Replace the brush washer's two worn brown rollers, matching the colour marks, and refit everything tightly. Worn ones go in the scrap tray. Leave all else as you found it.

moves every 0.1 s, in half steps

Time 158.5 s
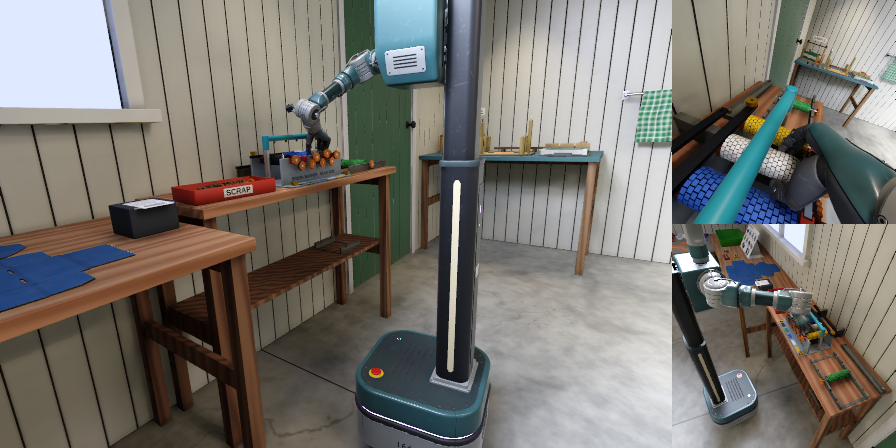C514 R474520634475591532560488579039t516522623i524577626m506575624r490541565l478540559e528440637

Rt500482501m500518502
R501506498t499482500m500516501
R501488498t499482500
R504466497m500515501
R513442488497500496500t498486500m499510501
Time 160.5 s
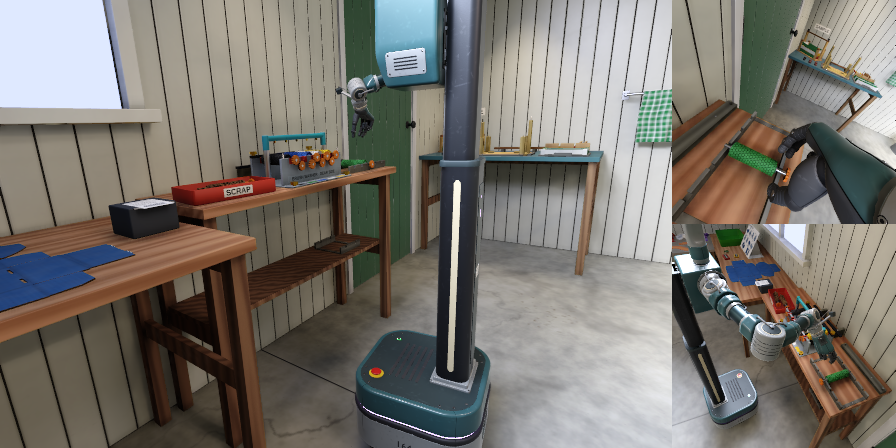C514 R525504685477596519560498580046t515516624i524577626m506577625r491540566l478540559e598433644

R539560569499500502500
R517582551
R499578529
R495560511
R496530500
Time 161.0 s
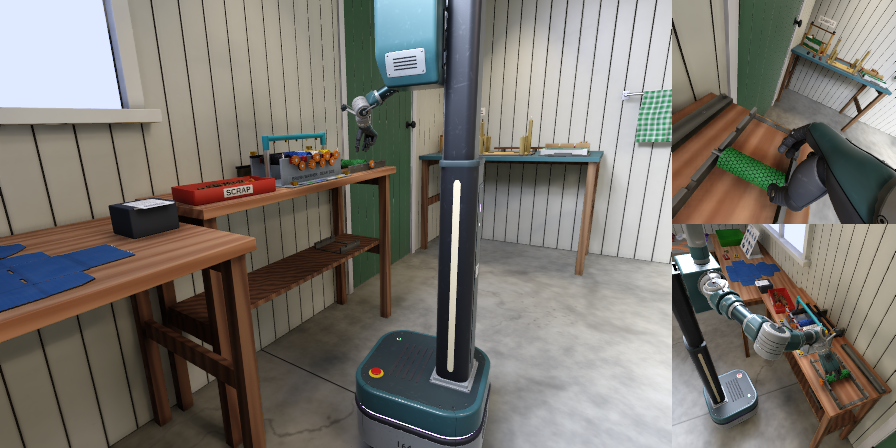C514 R528521695477595518560499580046t515516624i524577626m506577625r491540566l478540559e594435645

R499510497
hold
hold
R495520502498502499500
R488542505e462514508
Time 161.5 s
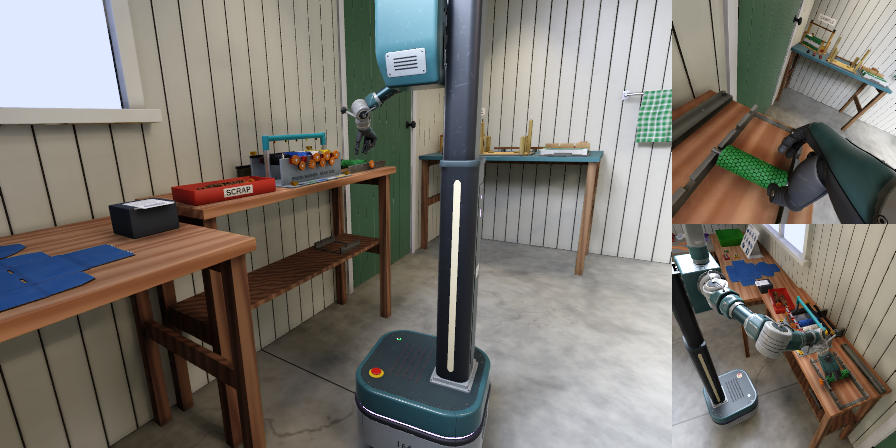C514 R527525696477596518560499580046t515516624i524577626m506577625r491540566l478540559e592436645

R486556506497500496500e455518509
R491554504
R495546502
R498536499e484522501
R501520498
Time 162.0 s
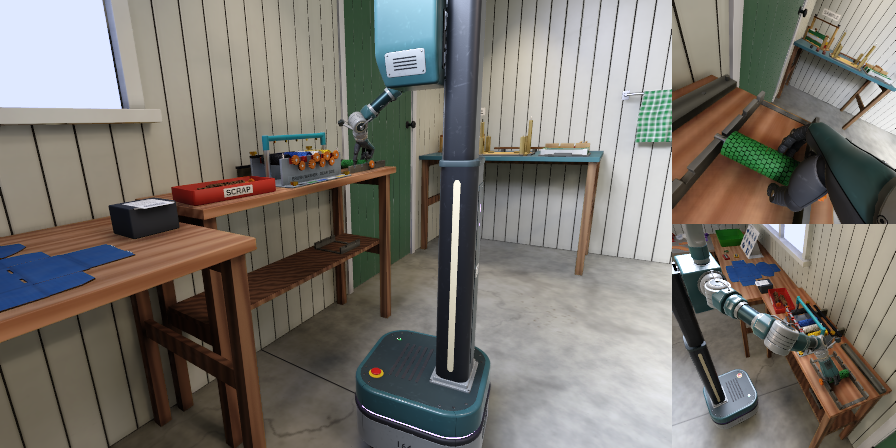C514 R525537697478596517560499580046t515516624i524577626m506577625r491540566l478540559e583440647

R504508497
hold
Rt500501500i500497500m500497500
Rt500507500i500495500m500495500
Rt500510500i500495500m500495500
